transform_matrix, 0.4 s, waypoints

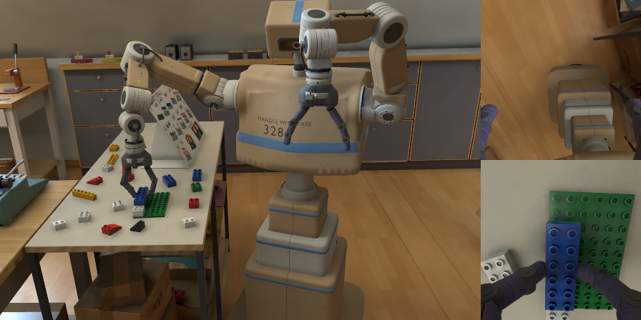R 340 -436 45, 0 1 -100, -39 92 1, 25, tips 0 -21 145, 0 21 146. L 389 129 292, 0 0 -100, 0 -100 0, 126, tips 0 75 146, 0 -74 147. Base. Camera 1410 325 666, -86 -34 -38, -35 94 -3
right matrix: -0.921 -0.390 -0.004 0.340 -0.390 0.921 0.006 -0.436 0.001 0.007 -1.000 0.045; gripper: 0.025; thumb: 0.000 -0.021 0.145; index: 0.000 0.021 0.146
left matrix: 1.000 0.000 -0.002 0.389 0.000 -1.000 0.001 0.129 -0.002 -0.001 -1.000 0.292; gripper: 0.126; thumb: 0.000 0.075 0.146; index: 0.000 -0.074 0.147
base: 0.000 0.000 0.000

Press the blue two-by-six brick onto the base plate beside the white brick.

right matrix: -0.921 -0.390 -0.002 0.343 -0.390 0.921 0.004 -0.435 0.001 0.005 -1.000 0.031; gripper: 0.010; thumb: 0.000 0.001 0.136; index: 0.000 -0.012 0.131
left matrix: 1.000 0.000 -0.001 0.388 0.000 -1.000 0.000 0.129 -0.001 0.000 -1.000 0.292
